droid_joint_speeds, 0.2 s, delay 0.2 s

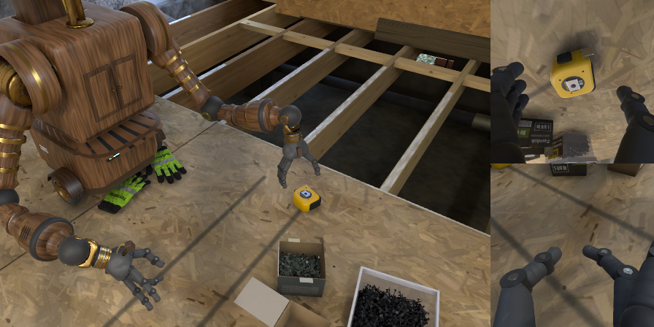R joints -5 31 102 72 -54 42, 555 -261 97, 59 59 -55, 69 -72 -4, 26, tips 0 -23 145, 23 100 131, 0 21 147, -23 100 131. L joints 28 15 79 20 -90 -131, 668 330 96, 31 -9 -95, 62 78 13, 117, tips 0 68 145, 23 -67 147, 0 -67 146, -23 -67 147. Torso joints 16. Camera 1150 -630 1015, -47 62 -63, 80 60 -1

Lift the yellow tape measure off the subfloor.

[0.00, 0.00, 0.00, 0.00, 0.00, 0.00, 0.79, 0.000, 0.000, 0.000, 0.000, 0.000, 0.000, 0.000, 0.000, 0.000, 0.000, 0.000, 0.000, 0.01, -0.06, -0.24, -0.08, 0.27, -0.05, 0.16, 0.000, -0.043, 0.010, 0.000, 0.022, 0.006, 0.000, 0.028, 0.004, 0.000, 0.023, 0.006, 0.000]
